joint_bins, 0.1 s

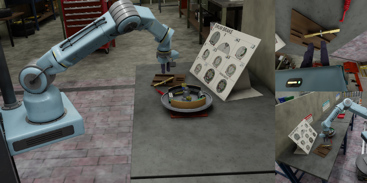R joints 29 57 52 87 154 -59 132, 660 37 89, 9 19 -98, -99 -8 -11, 20. Torso joints 501. Base. Camera -54 -1118 580, 40 82 -40, 89 -46 -7

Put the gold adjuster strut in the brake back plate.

130 131 132 128 127 126 128 70 127 128 128 128
